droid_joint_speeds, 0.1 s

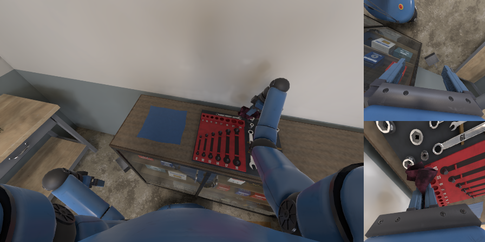R joints 28 42 74 14 -113 -82, 617 -439 1128, 13 18 -97, -86 50 -3, 10. L joints 54 -8 123 6 -111 -52, 278 450 1003, 12 0 -99, 0 100 0, 94. Torso joints 825. Base. Camera 105 -2 1743, 60 -3 -80, -5 -100 0

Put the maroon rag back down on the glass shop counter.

[0.48, -0.50, 0.90, 0.08, -0.08, 0.76, 0.94, 0.01, 0.02, -0.03, 0.00, 0.00, -0.01, 0.00, 0.000, 0.000, 0.000, 0.00]
